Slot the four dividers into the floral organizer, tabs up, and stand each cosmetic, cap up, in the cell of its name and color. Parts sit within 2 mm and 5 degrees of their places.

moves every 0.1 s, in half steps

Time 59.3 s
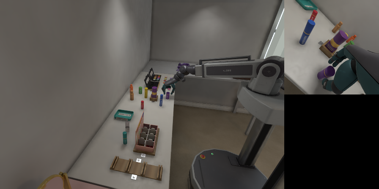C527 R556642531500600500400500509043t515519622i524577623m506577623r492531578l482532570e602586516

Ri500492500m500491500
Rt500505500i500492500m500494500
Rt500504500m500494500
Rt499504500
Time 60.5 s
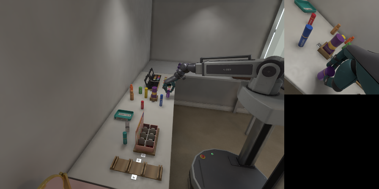C527 R556637531500600500400500509023t515527622i524563623m506565623r492530574l482532567e602582516

hold
R498500500t500503499
Rm500499500l500500501
R496496499
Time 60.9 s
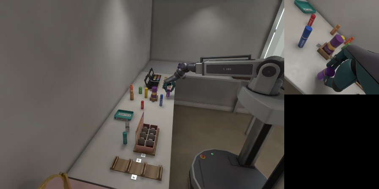C527 R556637531500600500400500509023t515526622i524563623m506565623r492530574l483532566e602581516

R492472492r499500500l500500502
R486446480
R474428463r500501501
R461426446t501503500
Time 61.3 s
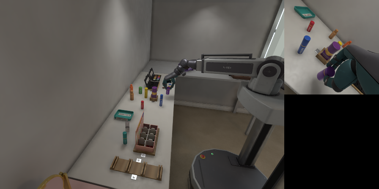C527 R553627527500600500400500509023t515526622i524563623m506565623r491530575l482531567e600573512

R452432433498502500500
R445444426
R443458419
R442470413500502500500
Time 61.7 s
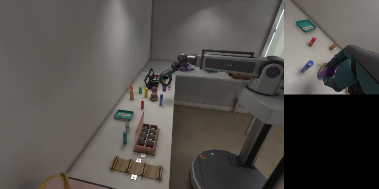C527 R543615512501600500400501510023t515526623i524563623m506565623r492531575l482532568e592563499

R445482409t500503499
R448496406l500500501
R452508405498502502500
R457514402r500500501
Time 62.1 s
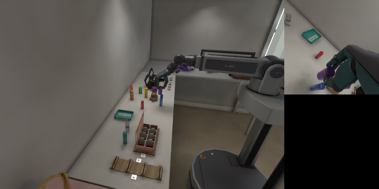C527 R533613492501600500401501511023t515526622i524563623m506565623r492531575l482531568e583562483

R461520401500502500500
R466524400500502500500
R470524399498504502500
R474522400
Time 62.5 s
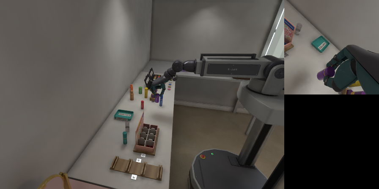C527 R526618471501600500401501514023t515526622i524563623m506565623r492531576l482531568e578566466

R476522398498502500500
R476520398500502500500
R479518397500504500500
R481516395498504500500
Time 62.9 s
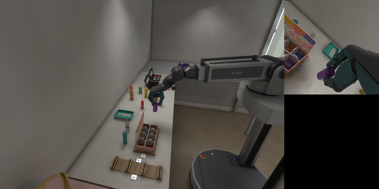C527 R521622449501600501401501516023t515526622i524563623m506565623r492531576l482531568e574569448

R483516396498504500500
R482516399498504500500l501501501
R484520416498506500500
R488522438498506500500
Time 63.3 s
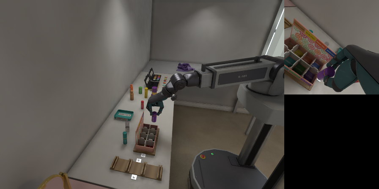C527 R518626428501600500402501520023t515526622i524563623m506565623r492531577l482532569e570572430

R493516468
hold
R500500502
hold
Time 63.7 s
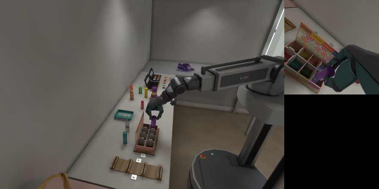C527 R518628423501600500402501521023t515526622i524563623m506565623r492531577l482532569e569574426

hold
hold
R499498504
R499498506
hold
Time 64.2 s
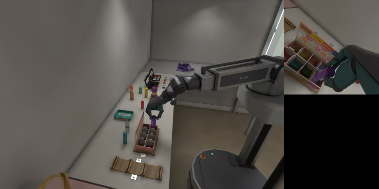C527 R518628424501600500402501521023t515526622i524563623m506565623r492531577l482532569e569574427

R499500504
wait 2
R502514502502500500500
R503532503502500498500
R503544503
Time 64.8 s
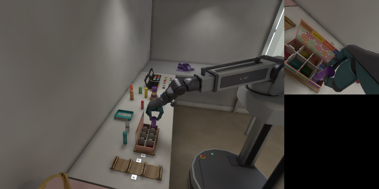C527 R518631424501600501402501521023t515526622i524563623m506565623r492531577l482532569e569576426

R502550502
R500542502
R500532502
R500516502
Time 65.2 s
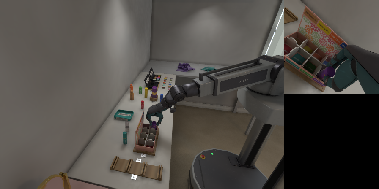C527 R518640424502600501402502521023t515526622i524563623m506565623r492531577l482532569e569583426

Rt500502500
Rt500501500i500499500m501500500
Rt500499500i500501500m500501500
hold
Rt500499500i500501500m499501500
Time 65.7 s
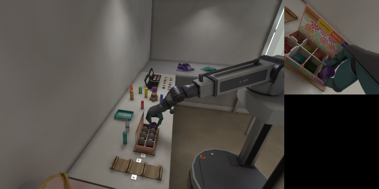C527 R518640424502600501402502521026t515525622i524564623m506566623r492531577l482532569e569584426

Rt500499500i500502500m500502500
Rt500497500i500503500m500504500
Rt500496500i500507500m500506500r500500501
R498500502t500498500i499507500l500500501
Rt501500500
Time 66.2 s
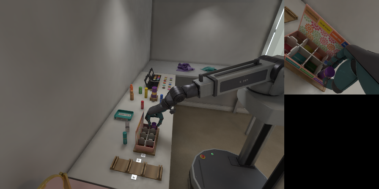C527 R518640424502600501402502521035t515522622i524571623m506572623r492531578l482532569e569584426

Rt500501500l500500501
hold
Rt500501500r499500500
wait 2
R501476504500502500500m501500500
R503454513500504500500t500499500m501501500
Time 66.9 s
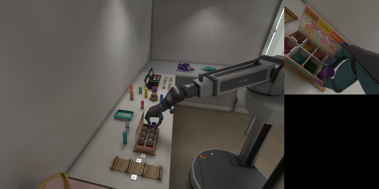C527 R518639424502600501402502522034t515523622i524572623m506572623r491531578l482532570e569582426

R510456545500506500500t500496500i500504500m500504500
R514472581500508500500t500493500i500507500m500507500
R513484606500510500500
R507490612500508500500
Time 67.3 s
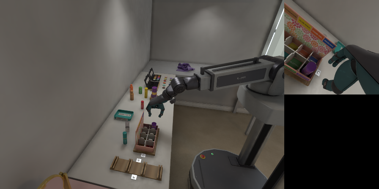C527 R521632438502600500404502527046t515518622i524578623m506578623r491531578l482532570e572577437

R498494615500506500500
R492494613502506500500
R484494613502506500500
R478494612
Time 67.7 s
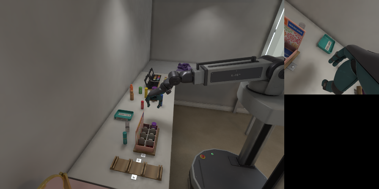C527 R519630461501600500405501531048t515516622i524579623m506579623r491531578l482532570e571575455

R472492613500504500500
R470492612
R469490610502504500500
R465490609502504502500
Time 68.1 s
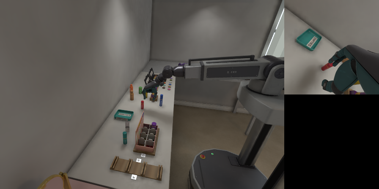C527 R513628485502600500406502533048t515516622i524579623m506579623r491531578l482532570e564574473

R463490608502504502500
R463490606502504500500
R465490607500506500500
R467492607
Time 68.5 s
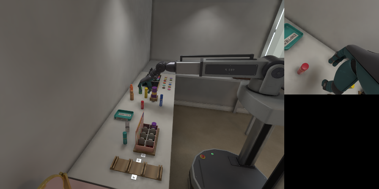C527 R505626507501600500407501536048t515516622i524579623m506579623r491531578l482532570e555573492

R469494610502504500500
R471496610502504500500
R474500611502506500500
R480506612502506500500
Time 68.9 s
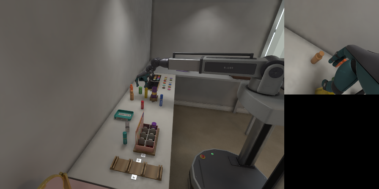C527 R499625530501600500408501539048t515516622i524579623m506579623r491531578l482532570e547572512

R487514610500508502500
R492524605500508502500
R498538582502508500500
R502544554502508500500
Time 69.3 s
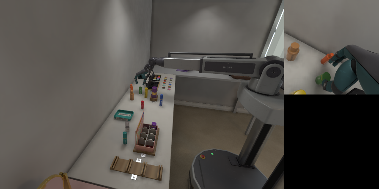C527 R497630551501600500410501543048t515516622i524579623m506579623r491531578l482532570e544577529

R502530525
R502512509500504500500
hold
hold
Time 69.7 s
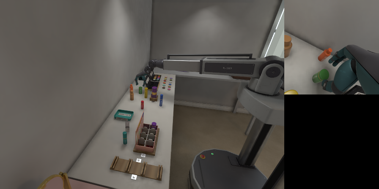C527 R497634555500600500411501546048t515516622i524579623m506579623r491531578l482532570e544580532

hold
hold
R498498498
R499498496
R498500498
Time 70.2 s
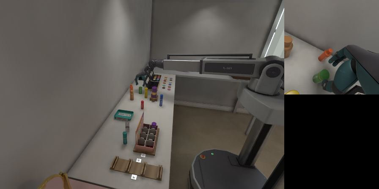C527 R497634554500600500411500546048t515516622i524579623m506579623r491531578l482532570e544580531

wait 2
R500500500
R502508500
R506524501502498502500
R506536501
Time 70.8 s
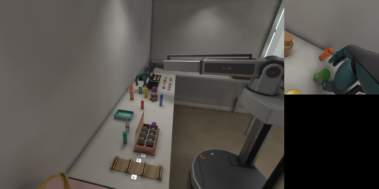C527 R497636554500600500411500546048t515516622i524579623m506579623r491531578l482532570e545582531

R504538499500500500500
R500530498
R500514500
hold
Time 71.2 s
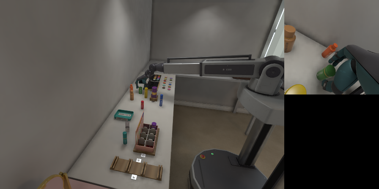C527 R498642554500600500411500546048t515516622i524579623m506579623r491531578l482532570e545587531

Rt500504500i500503500m500498500
Rt500507500i500499500m500494500
Ri500495500m500491500
Rt500505500i500492500m500495500
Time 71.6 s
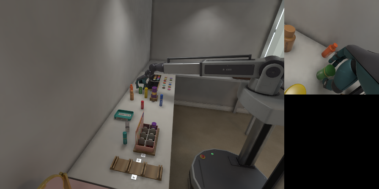C527 R498642554500600500411500546040t515522622i524578623m506574623r491531578l482532570e545587531

Rt500504500i500493500m500495500
Ri500493500m500496500
Rt500500499i500496500m500499500
Rt500503499i500495499m500498499r500500498l501500499
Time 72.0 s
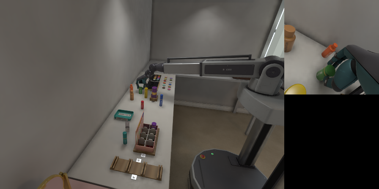C527 R498642554500600500411500546030t515525622i524570623m506569623r491531578l482532570e545587531

R498498500t500504499i500496499m500498499r500499497l501500498
R498488500r500499496
R500478500r500499496l501500498
R500474500
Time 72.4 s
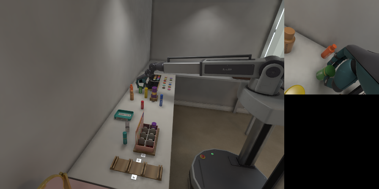C527 R498640554500600500411500546028t515526622i524568623m506568622r491530575l482532567e545585531

R500476500l501500499
R500484500r500500498
hold
hold
